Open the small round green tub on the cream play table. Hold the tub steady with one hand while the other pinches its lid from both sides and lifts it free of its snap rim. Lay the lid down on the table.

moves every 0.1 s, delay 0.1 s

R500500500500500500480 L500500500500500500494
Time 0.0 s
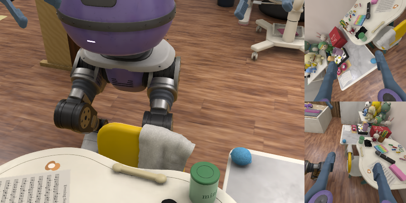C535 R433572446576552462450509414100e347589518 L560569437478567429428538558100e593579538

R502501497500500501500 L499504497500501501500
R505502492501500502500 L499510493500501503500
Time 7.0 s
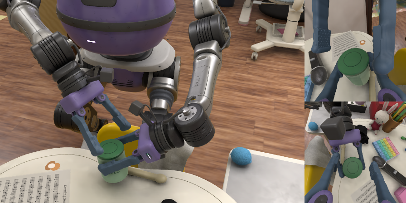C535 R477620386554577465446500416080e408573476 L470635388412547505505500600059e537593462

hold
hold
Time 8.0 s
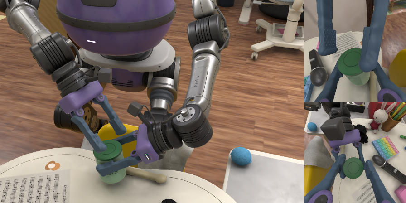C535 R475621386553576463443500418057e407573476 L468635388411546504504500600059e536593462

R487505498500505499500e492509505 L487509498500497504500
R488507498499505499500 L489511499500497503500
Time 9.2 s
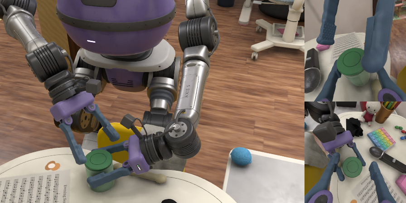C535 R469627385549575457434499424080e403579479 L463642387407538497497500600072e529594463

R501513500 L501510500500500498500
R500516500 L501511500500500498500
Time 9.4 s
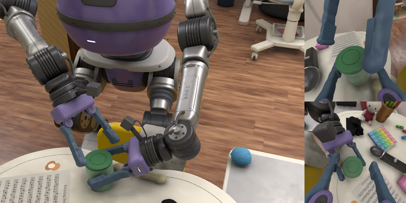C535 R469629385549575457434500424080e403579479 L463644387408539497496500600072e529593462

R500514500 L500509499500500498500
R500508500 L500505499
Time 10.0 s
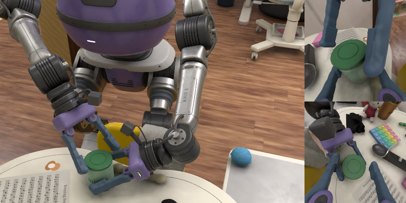C535 R469634385549575457434500424080e405579480 L463648387409541497497500600072e527592460

hold
hold
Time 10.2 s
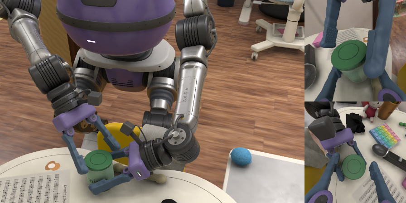C535 R469634385549575457434500424080e405579480 L463648387409541497497500600069e527592460

hold
hold
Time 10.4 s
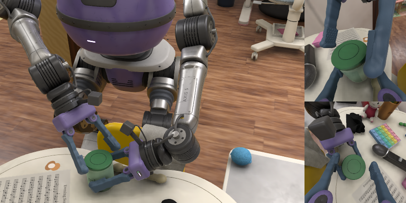C535 R469634385549575457434500424080e405579480 L463648387409541497497500600059e527592460

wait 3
R500499500
R500499500500500500472
hold
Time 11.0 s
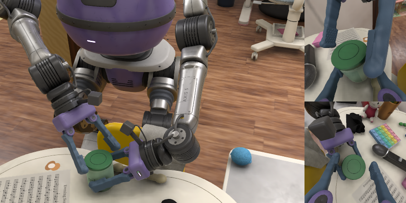C535 R469634385549575457434500424080e405579480 L463648387409541497497500600059e527592460

hold
hold
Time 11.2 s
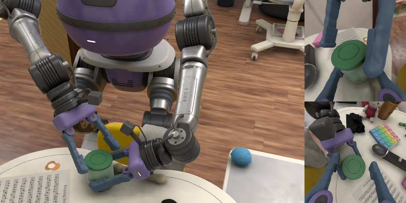C535 R469634385549575457434499424074e405579480 L463648387409541497497500600059e527592460

hold
hold
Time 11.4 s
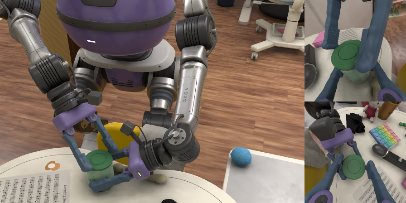C535 R469634385549575457435500424061e405579480 L463648387409541497497500600059e527592460

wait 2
R500497499
R500495499
R500491500 L500501500
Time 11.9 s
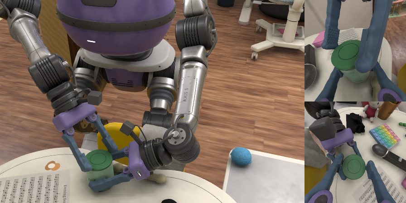C535 R469633385549576457434500424061e405579479 L463647387409540497497500600059e527592460

R500488500
R500490500501500500500
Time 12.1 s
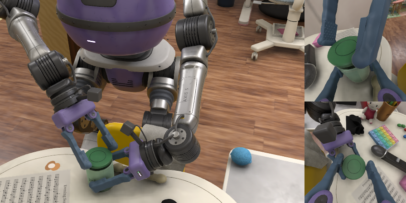C535 R469631385549575457434499425061e404579479 L463648387409540497496500600059e527592460

R500490500
hold
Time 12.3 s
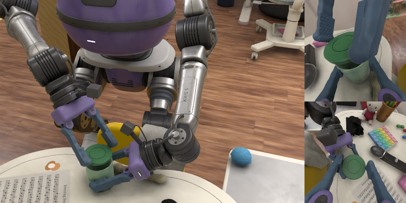C535 R469628385549576457434500425061e404579479 L463648387409540497496500600059e527592460

hold
hold
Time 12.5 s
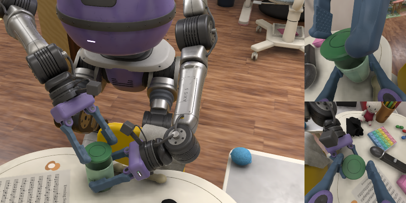C535 R469627385549576457434500425061e403578479 L463648387409540497496500600059e527592460

R500500500
L501500500
R497497502 L504496498500498500500
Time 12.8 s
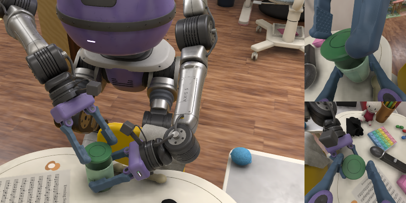C535 R469627385549576457434500425061e403578479 L463648387409541497497500600059e527592460

R494495505 L510490495500495500500
R489493509500501500500 L521483491500493500500
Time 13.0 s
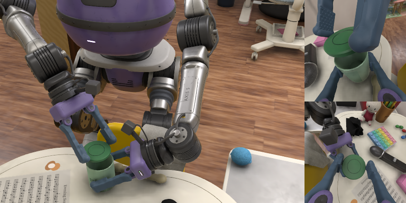C535 R468627386549576457434500425061e402579479 L464647386409541495494500600059e528593461

R485495513 L532479489500491500500e525511516
R484505515 L539480488500490501500
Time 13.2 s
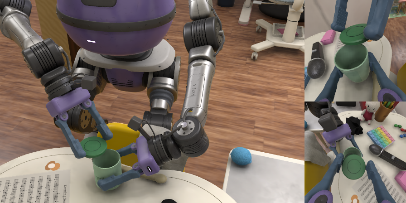C535 R465625388549576456433500425061e398580480 L470642384409541490488500599059e533595464

R486517514 L542483489500490501500
R491524509 L544487490500490500500
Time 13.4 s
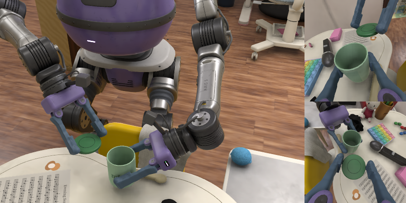C535 R462627392549576456433500425061e393583483 L479638381410541482480500598059e539597468

R495527505500501500500 L546489492499489500500
R497529503 L547493493499489501500
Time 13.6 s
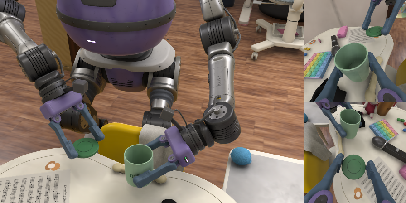C535 R460633393549576457433500425061e391586485 L489636379412541475473500596059e545598470

R499529502501501501500 L547497493500490501500
R500527500 L546502494500490500500e515501510
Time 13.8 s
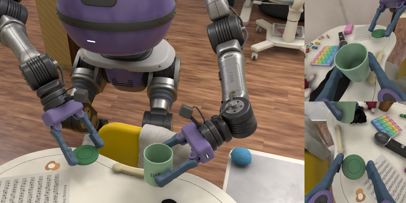C535 R460639394548576456433500426061e392588486 L499634378414540468465500594059e551598474

R501524499 L545508495500490500500
R500520500500501500500 L540516496500490500500
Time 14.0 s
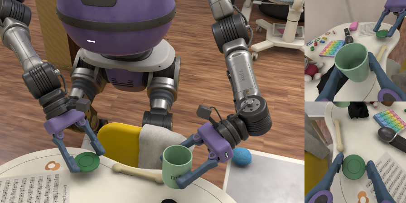C535 R460646394548577457433500426061e396588487 L512636376418540460456500590059e556598477

R500515500 L532522497500490500500
R500510500 L521523498500490500500
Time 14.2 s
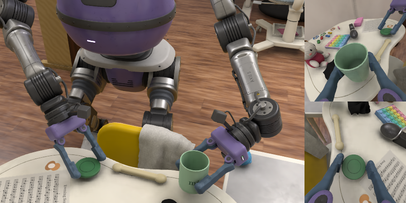C535 R460649394547577456432500427061e397588487 L518639376420540455451500587059e557598478

R500506500 L512522498500490499500
R500503500 L505516499500492499500
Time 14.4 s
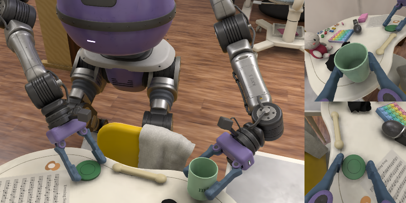C535 R460651394547576456432500427061e398589487 L522644375424540450445500583059e557599479

L501510499500496500500
L500505500500498500500
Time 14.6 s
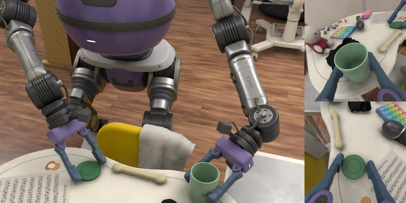C535 R460651394547576456432500427061e398589487 L523647375427541446441500580059e556601481

L500502500
hold
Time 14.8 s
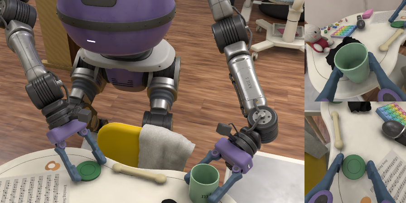C535 R460651394547576456432500427061e398589487 L523648375427540445439500580059e555601481

hold
R500502500501501501518 L500501500500501500529
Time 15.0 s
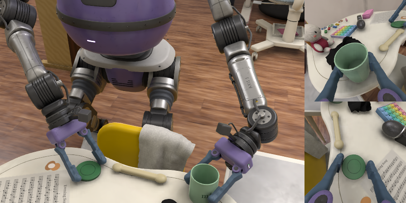C535 R460651394547576456432500427061e398589487 L523648375427540445439500580059e555601481

hold
R500502501500500500500
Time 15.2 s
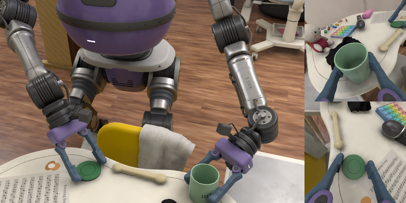C535 R460651393547577456431500427062e398588487 L523648375427540445440500580067e555601481

hold
hold
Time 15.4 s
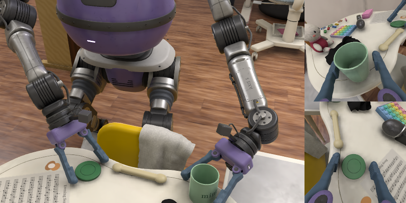C535 R460651394547577456431500427079e398589487 L523648375427540445440500580088e555601481

R500500500
R499496500 L503499502
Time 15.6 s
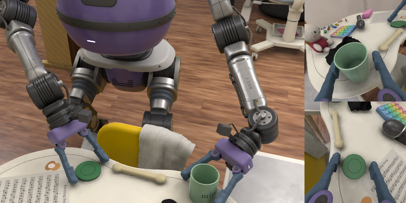C535 R460651394547577456432500427079e398589487 L523648375427540445440500580088e555601481

R498490501e495503502 L508495506
R495480504e486504504 L517488513
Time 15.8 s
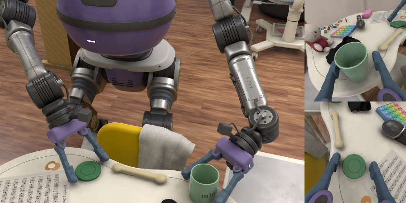C535 R460650394547577456432500427080e398589487 L524648376427540445440500580088e556601481

R491469508e476504506 L527480521
R488462511 L531473524500500500500
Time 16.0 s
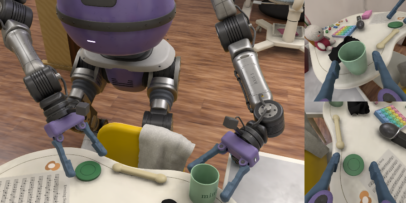C535 R458645395547577456431500427080e395590488 L528644379427541445440500580088e559601485

R486462513 L530469524
R486468512 L525471519e522495523
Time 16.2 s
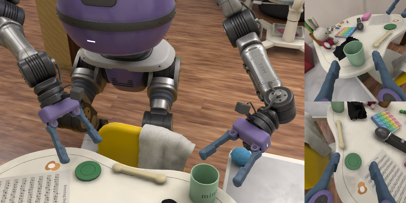C535 R456636398547577456431500427080e388590490 L536638384427541445440500580088e566601491

R490478509 L516479513
R495489505 L508489506
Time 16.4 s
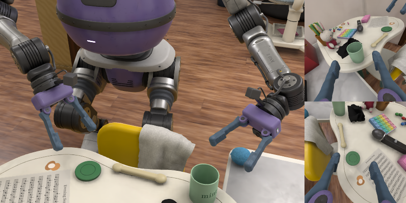C535 R453630401547576455431500427080e383591491 L541632388427541445440500580088e571599497

R498496502 L504495502
R500499500
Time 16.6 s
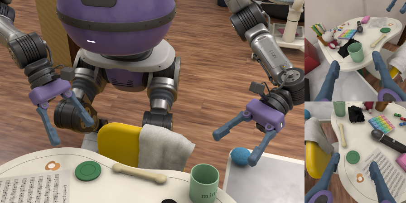C535 R452628401547577456431500427080e381590492 L542630389427541445440500580088e573599499

hold
hold
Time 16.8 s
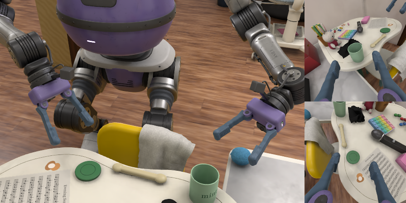C535 R452628401547577456431500427080e380590492 L542630389427541445440500580088e573599499

hold
hold
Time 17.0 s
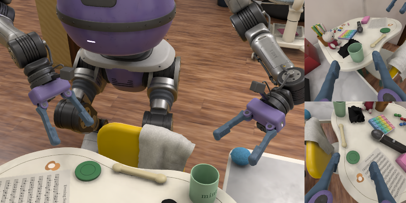C535 R452628401547577456431500427080e380590492 L542630389427541445440500580088e573599499

hold
hold
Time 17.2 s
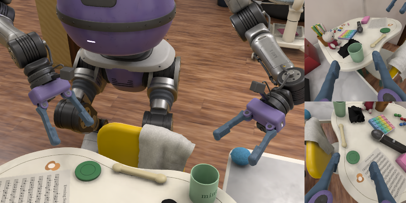C535 R452628401547577456431500427080e380590492 L542630389427541445440500580088e573599499

hold
hold
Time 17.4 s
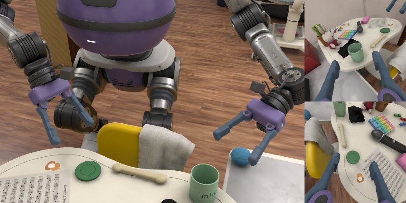C535 R452628401547577456431500427080e380590492 L542630389427541445440500580088e573599499

done
